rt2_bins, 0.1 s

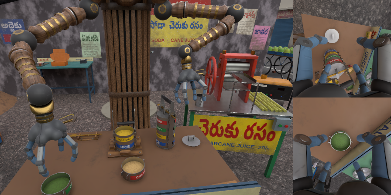R 742 -330 178, 5 1 -100, 100 -3 5, 129, tips 0 -74 179, 74 0 179, 0 74 179, -74 0 179. L 448 356 295, 33 11 -94, 56 78 29, 129, tips 0 74 179, 74 0 179, 0 -74 179, -74 0 179. Base. Camera 1343 -14 680, -92 11 -37, 11 99 0

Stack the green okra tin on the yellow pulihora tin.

0 130 125 111 127 132 129 86 128 128 128 128 128 128 128 128 128 128 128 128 116 128 115 129 128 123 86 128 128 128 128 128 128 128 128 128 128 128 128 128 128 128
